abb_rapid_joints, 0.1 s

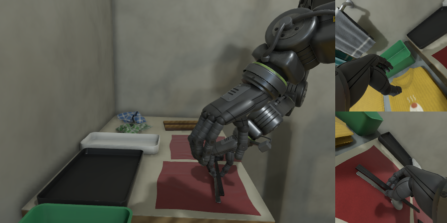R joints 10 -5 -57 79 -33 -73 66, 414 71 41, 7 -8 -99, 99 -8 7, 7, tips 11 29 105, 19 48 105, 5 49 105, -8 36 47, -18 35 43. L joints 31 76 -54 119 34 -57 65, 463 346 217, 0 0 -100, -98 -17 0, 50, tips 12 -8 104, 18 -71 106, 3 -71 105, -10 -71 102, -23 -73 92. Torso joints 935. Base. Camera 529 714 373, 5 -97 -24, -100 -6 2
T_ROB_R: MoveAbsJ [10.2,-4.7,-56.6,78.6,-33.2,-73.0,66.4], vmax, fine, tool0;
T_ROB_R: g_MoveTo 7.4;
T_ROB_R: Set_thumb [11.3,28.6,104.5];
T_ROB_R: Set_index [19.4,48.4,104.9];
T_ROB_R: Set_middle [5.0,48.8,104.6];
T_ROB_R: Set_ring [-8.5,36.3,47.0];
T_ROB_R: Set_little [-18.3,35.2,42.6];
T_ROB_L: MoveAbsJ [31.0,76.3,-54.2,118.9,34.4,-56.6,65.0], vmax, fine, tool0;
T_ROB_L: g_MoveTo 50.2;
T_ROB_L: Set_thumb [12.2,-7.9,104.4];
T_ROB_L: Set_index [17.6,-70.7,105.6];
T_ROB_L: Set_middle [3.5,-70.6,105.3];
T_ROB_L: Set_ring [-10.4,-71.2,102.2];
T_ROB_L: Set_little [-22.8,-72.6,91.5];
Set_torso [935.4];
Set_base [0.0,0.0,0.0];

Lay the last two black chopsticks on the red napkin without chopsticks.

T_ROB_R: MoveAbsJ [12.3,-5.5,-59.2,74.3,-32.2,-72.2,69.8], vmax, fine, tool0;
T_ROB_R: g_MoveTo 0.0;
T_ROB_R: Set_thumb [11.7,37.7,102.4];
T_ROB_R: Set_index [18.9,44.6,104.1];
T_ROB_R: Set_middle [4.6,44.0,102.8];
T_ROB_R: Set_ring [-8.6,36.5,46.9];
T_ROB_R: Set_little [-17.9,34.8,43.0];
T_ROB_L: MoveAbsJ [30.9,76.4,-54.2,119.0,34.4,-56.6,65.0], vmax, fine, tool0;
T_ROB_L: g_MoveTo 50.3;
T_ROB_L: Set_thumb [12.3,-7.6,104.4];
T_ROB_L: Set_index [17.6,-71.2,105.7];
T_ROB_L: Set_middle [3.4,-70.4,105.3];
T_ROB_L: Set_ring [-10.5,-71.4,102.2];
T_ROB_L: Set_little [-22.7,-73.3,91.6];
Set_base [0.0,0.2,0.0];
